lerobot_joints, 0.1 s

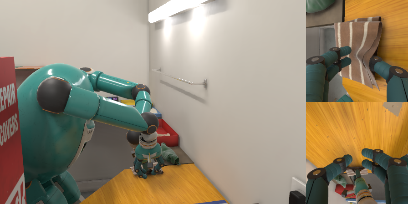R joints 71 99 -65 116 -64 54 16, 413 -302 830, 1 44 -90, -99 -12 -7, 16, tips 0 -17 146, 12 16 146, -12 16 146. L joints 108 5 -101 79 -99 101 17, 399 -15 735, 18 58 -80, 18 -81 -55, 20, tips 0 19 145, 12 -18 147, -12 -18 147. Torso joints 413. Base. Camera 421 -1309 1276, 1 98 -18, 100 -1 0
{"right_j1.pos": 70.7, "right_j2.pos": 99.1, "right_j3.pos": -65.4, "right_j4.pos": 115.5, "right_j5.pos": -64.0, "right_j6.pos": 53.9, "right_j7.pos": 16.0, "right_grip.pos": 13, "right_thumb_x.pos": 0.0, "right_thumb_y.pos": -17.0, "right_thumb_z.pos": 145.7, "right_index_x.pos": 11.5, "right_index_y.pos": 16.3, "right_index_z.pos": 146.3, "right_middle_x.pos": -11.5, "right_middle_y.pos": 16.1, "right_middle_z.pos": 146.5, "left_j1.pos": 108.0, "left_j2.pos": 5.0, "left_j3.pos": -101.0, "left_j4.pos": 79.4, "left_j5.pos": -99.2, "left_j6.pos": 100.6, "left_j7.pos": 17.1, "left_grip.pos": 16, "left_thumb_x.pos": 0.0, "left_thumb_y.pos": 19.0, "left_thumb_z.pos": 145.2, "left_index_x.pos": 11.5, "left_index_y.pos": -18.3, "left_index_z.pos": 146.6, "left_middle_x.pos": -11.5, "left_middle_y.pos": -18.0, "left_middle_z.pos": 147.0, "t1.pos": 412.7, "forward.pos": 0.0, "left.pos": 0.0, "turn_left.pos": 0.0}

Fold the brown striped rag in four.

{"right_j1.pos": 70.6, "right_j2.pos": 99.1, "right_j3.pos": -65.4, "right_j4.pos": 115.5, "right_j5.pos": -64.0, "right_j6.pos": 53.9, "right_j7.pos": 16.0, "right_grip.pos": 13, "right_thumb_x.pos": 0.0, "right_thumb_y.pos": -17.8, "right_thumb_z.pos": 145.3, "right_index_x.pos": 11.5, "right_index_y.pos": 16.4, "right_index_z.pos": 146.2, "right_middle_x.pos": -11.5, "right_middle_y.pos": 16.5, "right_middle_z.pos": 146.5, "left_j1.pos": 108.0, "left_j2.pos": 4.5, "left_j3.pos": -100.9, "left_j4.pos": 78.7, "left_j5.pos": -99.2, "left_j6.pos": 100.7, "left_j7.pos": 16.9, "left_grip.pos": 16, "left_thumb_x.pos": 0.0, "left_thumb_y.pos": 19.7, "left_thumb_z.pos": 145.6, "left_index_x.pos": 11.5, "left_index_y.pos": -18.4, "left_index_z.pos": 146.6, "left_middle_x.pos": -11.5, "left_middle_y.pos": -18.6, "left_middle_z.pos": 147.1, "t1.pos": 412.7, "forward.pos": 0.0, "left.pos": 0.0, "turn_left.pos": 0.0}
